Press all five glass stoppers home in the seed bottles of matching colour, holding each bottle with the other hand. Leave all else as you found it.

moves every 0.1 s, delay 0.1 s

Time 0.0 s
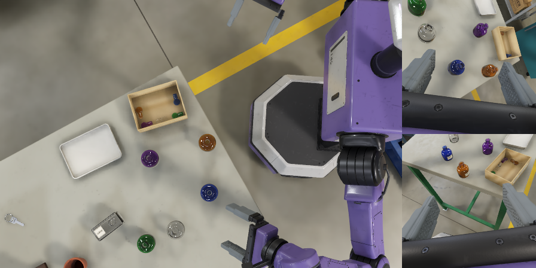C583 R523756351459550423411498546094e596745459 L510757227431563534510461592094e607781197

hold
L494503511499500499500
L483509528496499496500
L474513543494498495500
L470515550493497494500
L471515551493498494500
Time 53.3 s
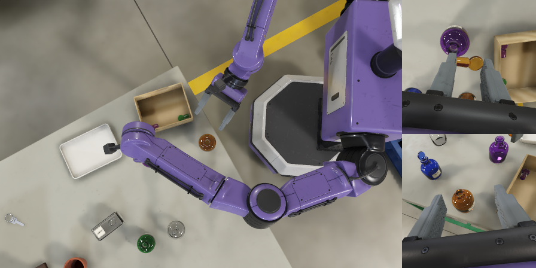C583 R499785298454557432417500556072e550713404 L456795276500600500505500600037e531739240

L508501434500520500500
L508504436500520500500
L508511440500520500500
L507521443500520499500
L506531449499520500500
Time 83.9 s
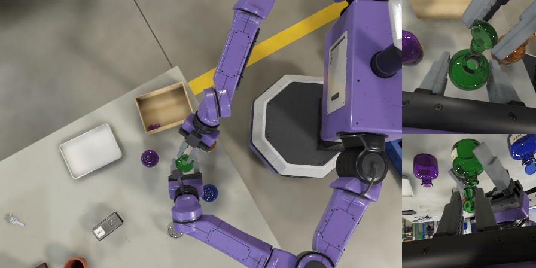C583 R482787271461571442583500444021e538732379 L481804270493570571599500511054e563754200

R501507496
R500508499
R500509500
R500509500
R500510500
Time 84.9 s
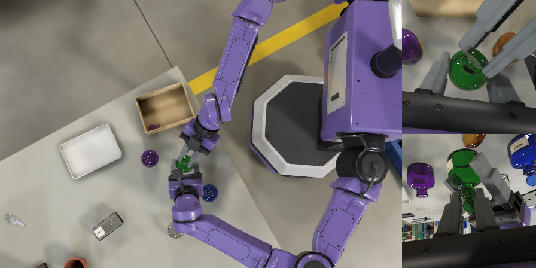C583 R482794269461570440583499444021e537734376 L481805270493570571599500511054e563755201

R501510501e499504497
hold
hold
hold
R500501501
R500495500502500499515
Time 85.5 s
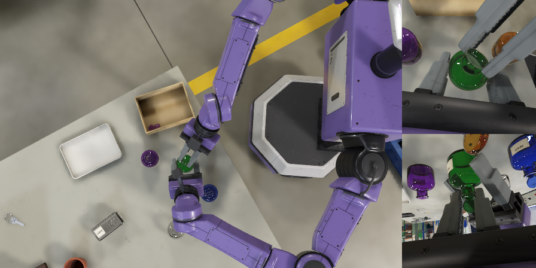C583 R482794269460569440583499444021e537734377 L481806270493570571599499511054e562755201

R501494500
hold
hold
hold
hold
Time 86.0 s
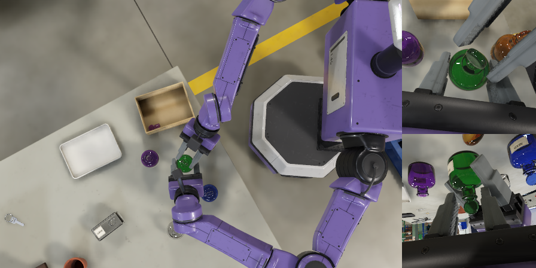C583 R482793269461570441583499444036e537734376 L481804270493569572599500510054e563755200

R505487507
R511476514499501499500
R517474516496505494500
R521483513492510487500e505484519 L499498498500499500500
R524494507487516479500e503490516 L491490484499495500500
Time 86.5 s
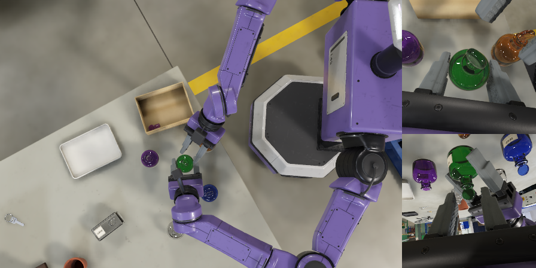C583 R487786273461570440581494441036e539728381 L481804270493570571599500511054e563755200

R526501503485519474500e503492513 L483482467499491500500
R528505501484521471500e504491509 L476479453499488500500
R529505500484521471500e505491508 L474483447499487500500
R529505501485522470500e505491507 L472490444499487500500
R528505501486521469500 L471496444499487500500
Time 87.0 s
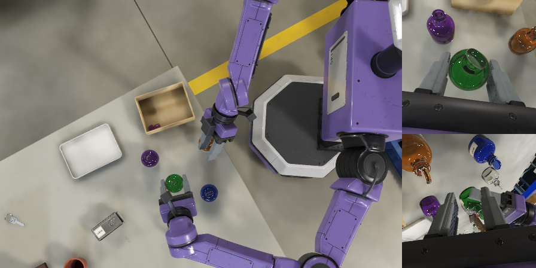C583 R499786274471569434547451427036e541723386 L473797253482570569597500526054e565753199

R527504501487521469500 L470500443500486500500
R528505501487521468500 L471501442500486500500
R528505501488521468500 L471504442500486501500
R529505501489520467500 L472509444500486501500
R528504501490519467500 L473519448500486501500
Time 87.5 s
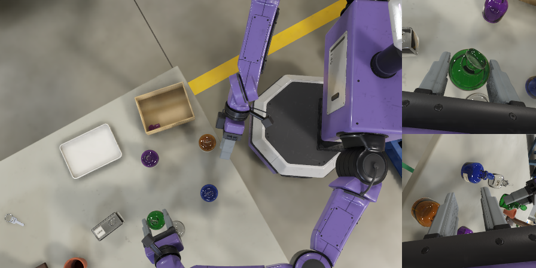C583 R512788275482567428490426434036e544719388 L459797226468570564589500546054e561753201

R528505502491519467500 L476527454500487501500
R528505501492519467500 L483532467500490501500
R528505501493519466500 L490531481
R529504501494519466500 L496525492500497500500
R529504502495519465500 L499518498
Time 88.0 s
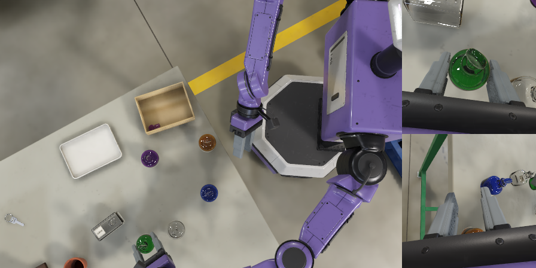C583 R525791275494563423434440455036e545717390 L451809210458569559581500558054e552758207

R529504502495518465500
R528504502496518465500 L500503501
R528504501497517465500
R526504501498516466500
R519503501499511477500
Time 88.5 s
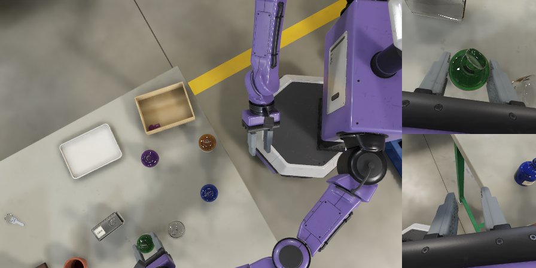C583 R538793276505559419403485483036e544719393 L451813210458569558581500559054e551760208

hold
hold
hold
R500500500500499500500 L500500500500500500518
hold
hold
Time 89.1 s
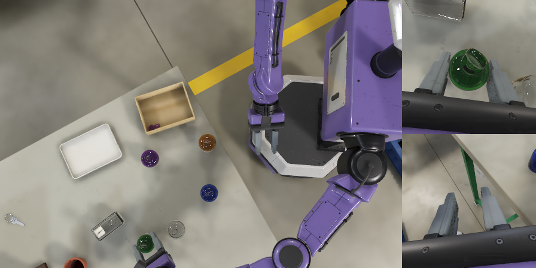C583 R541793276508558419401500490036e543721394 L451813209458569558581500559072e551760208

hold
L501499500
L502494499
L502487498
L504474495
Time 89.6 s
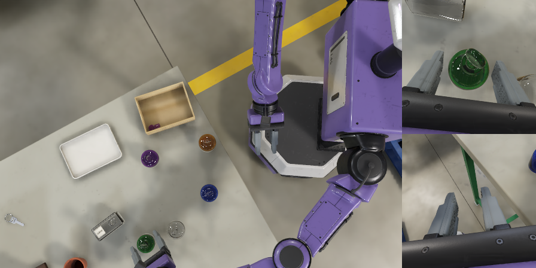C583 R541793276509558419401500489036e543721394 L451812209458570558581500559072e552760208

L505463493
L507457493500499499500
L506457498501497497500
L506461510502490490500
L505465523504483483500
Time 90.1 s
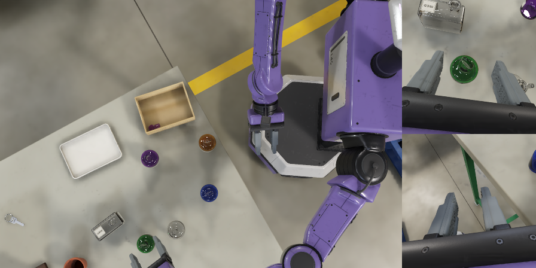C583 R541793276509558419401500489036e542721394 L454795207458570557579498561072e555754205

L504469533505477477500
L504472538506474475496e504488500
L504477542505472475500e500488502
L504482544505471476489
L504487546504470477500
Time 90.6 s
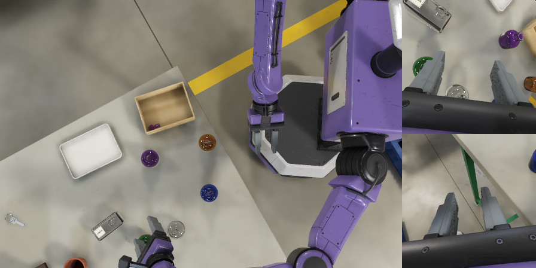C583 R541793276509558419401500489036e542721394 L456782223464580548544469584057e558747204

L505492547504469477488
L505497549503468478500
L505500549502467479489
L505501550502467480500
L505501550501467481488
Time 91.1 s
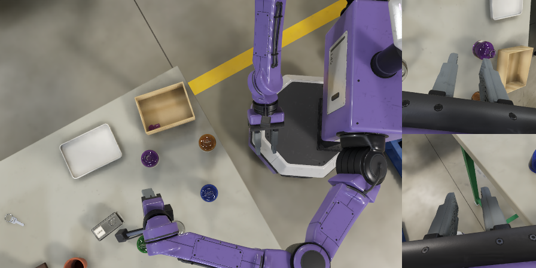C583 R541793276509558419401500489036e542721394 L457780245472589537486458590034e555741208

L505501550501466482500
L505501549500465482488
L505502549499465483500
L505503548498465485490
L505507547498464486500
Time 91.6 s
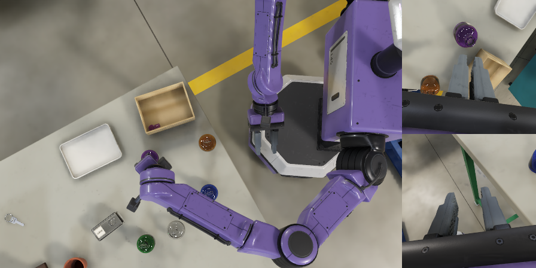C583 R541793276509558419401500489036e543721394 L459781268482595524431470566000e546734218

L505512545497464487500
L505519542497463488500
L504524539496463489500
L504530536495463490500
L504534533494463490500
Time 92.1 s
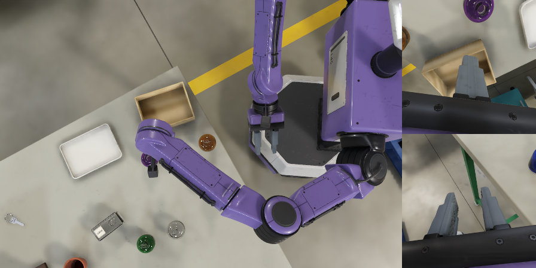C583 R541793276509558419401500489036e543721394 L461788288491599511402490516000e537731233

L504538533494463491500
L504536531494465493500
L503524521495477496500
L502511509497489499500
hold
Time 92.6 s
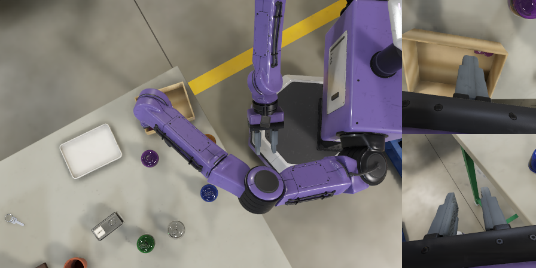C583 R541793277509558419401500489036e543721394 L463803301500600499405500467000e529736250

hold
L500499500
L500501501
L499509503
L500518504
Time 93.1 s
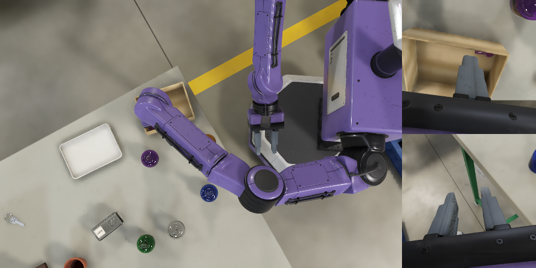C583 R541793276509558419401500489036e542721394 L463803301500600499406500467000e529736250

L500526503501501500500
L500529502
L500526500
L499520500500500500500
L496512500
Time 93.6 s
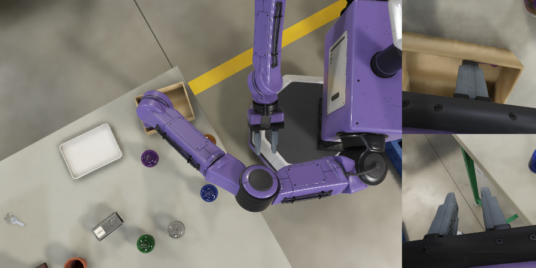C583 R541793276509558419401500489036e543721394 L463814302500600500405500468000e527741250

L494505500
L493501504
L493500508
L493500511
L493500511
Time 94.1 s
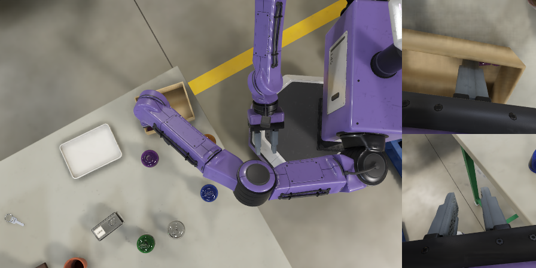C583 R541793276509558419401500489036e543721394 L460817304500600500405500468000e526744255

L494499510
L496497509500502500500
L499494506498510501500
L501491502496520502510
L501490498495530503507
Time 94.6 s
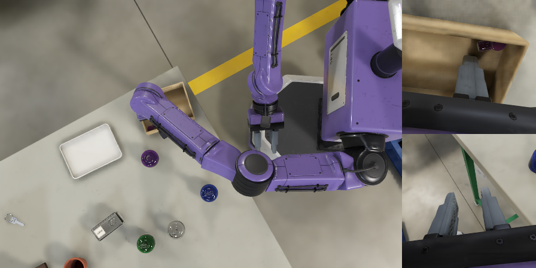C583 R541793276509558419401500489036e543721394 L458815307500600499403499475000e525745259

L499490495494536503506
L498493493493539502500
L497496491492539501508
L497498489491539500500
L497498490491536500500
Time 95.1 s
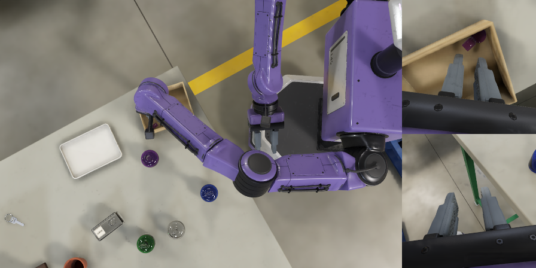C583 R541793276509558419401500489036e542721394 L457812304493599490405497532020e526741259

L498498493494525500500
hold
L500500499
hold
hold
R501500504 L500486500
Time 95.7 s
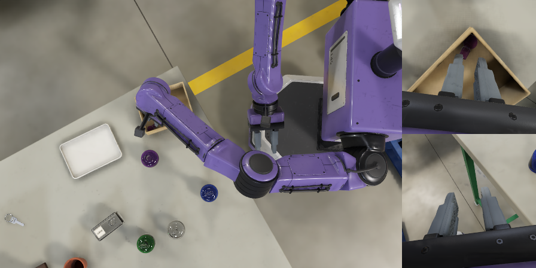C583 R541793276509558419401500489036e542721394 L457812302490598486418500558020e526739259

R501500508 L501473500500498500500
R501499508 L502472499502490500500
L505482499505479500492
L506492497507469500500
L507497496508464500487
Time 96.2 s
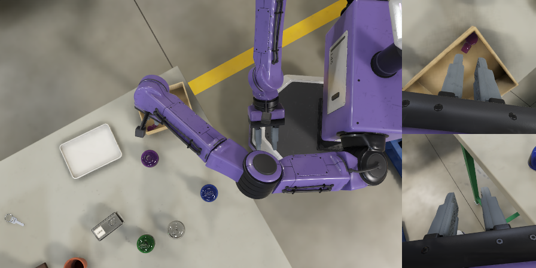C583 R541793279509557419401500489036e543721397 L458803302491599487412498548013e528735258

L508500497508462499500
L508500498508461498500
R501500500 L508500498507461497500
L507500497506464497500
L505500498504475498500
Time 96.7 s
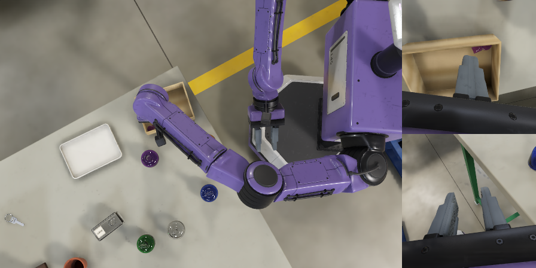C583 R541793279509558419401500489036e543721396 L461803301498600497401498483000e528736251

L503500499
hold
hold
hold
L500510499
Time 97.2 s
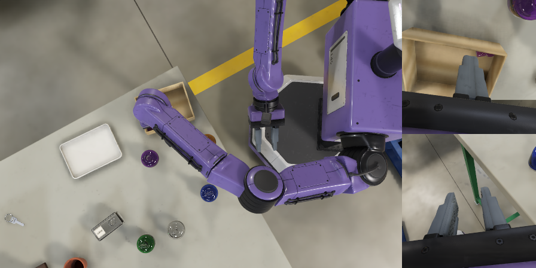C583 R541793279509558419401500489036e543721396 L462803300500600500405500467000e529736250

L501519499
L501528500
L500529500
L500525500
L500518500
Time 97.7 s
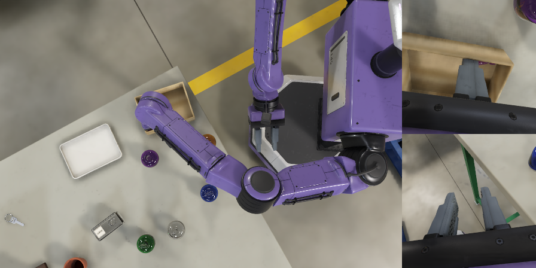C583 R541793278509558419401500489036e543721396 L462813300500600500405500468000e527742249

L498511502
L495506504
L493502506
L494500508
L496498508
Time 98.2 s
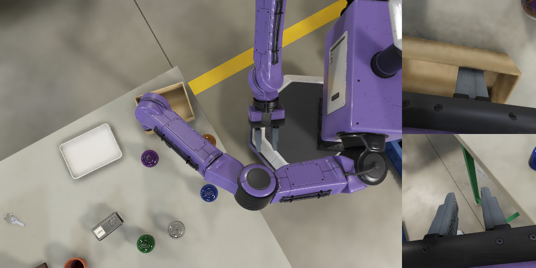C583 R541793278509558419401500489036e543721396 L461817301500600500405500468000e526744252

L499496506500503500500
L501492503498514501500
L500490501496525502510
L499490499494533503507
L497493498493536502504
